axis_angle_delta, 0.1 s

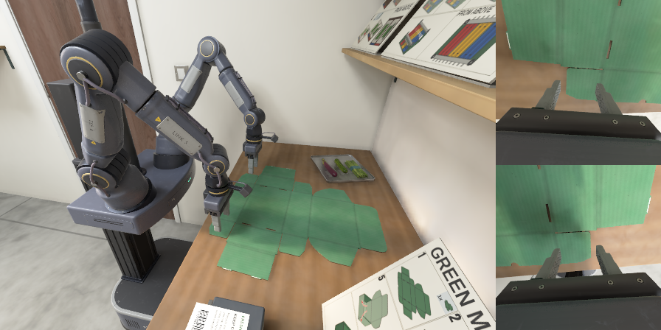R 402 -174 877, 0 7 -100, -9 -99 -7, 60. L 436 171 874, 0 -7 -100, -9 -99 7, 60. Base. Camera 593 -679 1381, -18 85 -50, 98 21 0

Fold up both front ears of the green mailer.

right position: 0.1 0.0 -2.1; rotation: 0.71 -0.51 -0.49 0.7
left position: -0.1 0.0 -1.8; rotation: -0.95 -0.11 -0.29 0.4
